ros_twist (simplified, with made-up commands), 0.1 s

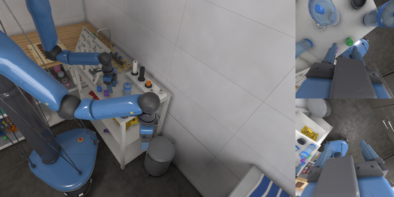R 591 -300 270, 0 0 -100, 0 -100 0, 94. L 403 143 132, 13 -3 -99, -25 -97 -1, 51. Base. Camera 523 -698 931, 10 69 -72, 99 -4 11

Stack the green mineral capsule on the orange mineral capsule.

right_twist: {linear: {x: 0.000, y: 0.000, z: 0.000}, angular: {x: 0.00, y: 0.00, z: 0.00}}
right_gripper: {position: 0.094}
left_twist: {linear: {x: -0.021, y: -0.044, z: -0.056}, angular: {x: 0.00, y: 0.00, z: 0.00}}
left_gripper: {position: 0.051}
cmd_vel: {linear: {x: 0.000, y: 0.000}, angular: {z: 0.00}}
